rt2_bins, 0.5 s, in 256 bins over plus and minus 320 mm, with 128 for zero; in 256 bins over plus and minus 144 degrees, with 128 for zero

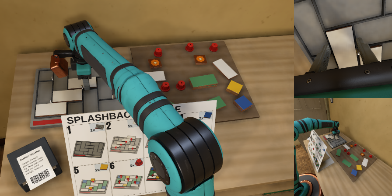R 823 180 39, 0 0 -100, -98 17 0, 57. Base. Camera 111 231 884, 54 -24 -81, -32 -95 6

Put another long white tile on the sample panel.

0 125 101 148 128 128 128 122 128 128 128
